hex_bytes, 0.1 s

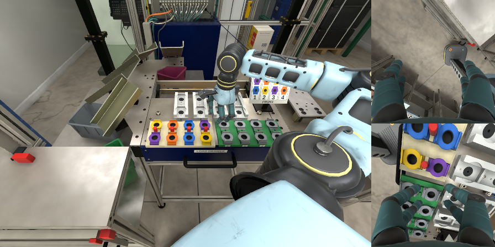R 128 425 426, 0 100 0, -30 0 96, 45, tips 19 -31 131, 19 30 131, -19 30 131, -19 -30 131. L -530 57 -183, 0 100 0, 74 0 67, 112, tips 19 66 131, 19 -66 131, -19 -66 131, -19 66 131. Base. Head -42 48. Camera 505, 0 75 67, 100 0 0

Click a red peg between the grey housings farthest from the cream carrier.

8468148038017FF63198F800800800800800800800800800800800800800800800800800800000800800800800800800800800800800800800800800800800800
